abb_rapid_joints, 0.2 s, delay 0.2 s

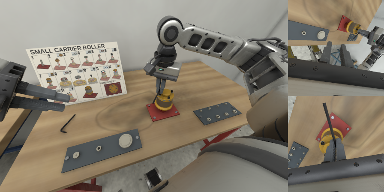R joints 88 61 -73 123 98 -103 -66, 356 -234 158, 0 0 -100, 78 62 0, 4. L joints 99 60 -82 123 123 -60 -118, 353 78 240, 1 -71 -71, 0 -71 71, 23. Torso joints 365. Base. Camera 113 -37 422, 64 -32 -70, -45 -89 0
T_ROB_R: MoveAbsJ [88.0,61.3,-73.4,123.3,97.6,-103.0,-65.9], vmax, fine, tool0;
T_ROB_R: g_MoveTo 4.3;
T_ROB_L: MoveAbsJ [99.1,60.3,-81.6,123.3,122.7,-60.4,-118.5], vmax, fine, tool0;
T_ROB_L: g_MoveTo 22.5;
Set_torso [365.4];
Set_base [0.0,0.0,0.0];

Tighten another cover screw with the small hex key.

T_ROB_R: MoveAbsJ [88.0,60.3,-74.0,121.6,96.8,-102.6,-10.7], vmax, fine, tool0;
T_ROB_R: g_MoveTo 0.0;
T_ROB_L: MoveAbsJ [99.0,60.3,-81.7,123.3,122.6,-60.3,-118.5], vmax, fine, tool0;
Set_torso [366.4];
Set_base [0.0,-0.1,0.0];
